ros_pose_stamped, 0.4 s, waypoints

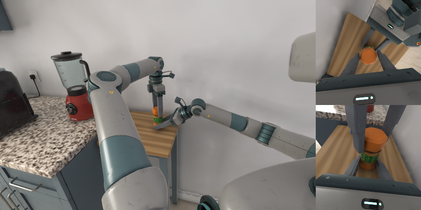R 738 135 878, 44 71 -55, 85 -52 0, 56. L 738 134 966, 0 0 -100, -99 -17 0, 67. Base. Camera -34 251 1388, 89 -14 -44, -18 -98 -5
right_pose: {position: {x: 0.7380, y: 0.1355, z: 0.8785}, orientation: {x: -0.767, y: -0.430, z: -0.416, w: 0.232}}
right_gripper: {position: 0.0559}
left_pose: {position: {x: 0.7377, y: 0.1337, z: 0.9664}, orientation: {x: 0.765, y: -0.644, z: -0.001, w: 0.000}}
left_gripper: {position: 0.0669}
base: {forward: 0.0000, left: 0.0000, turn_left: 0.000}

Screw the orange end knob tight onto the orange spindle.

right_pose: {position: {x: 0.7379, y: 0.1356, z: 0.8784}, orientation: {x: -0.767, y: -0.429, z: -0.416, w: 0.233}}
right_gripper: {position: 0.0461}
left_pose: {position: {x: 0.7375, y: 0.1341, z: 0.9663}, orientation: {x: 0.763, y: -0.646, z: 0.001, w: 0.002}}
left_gripper: {position: 0.0489}
base: {forward: 0.0001, left: 0.0000, turn_left: 0.000}
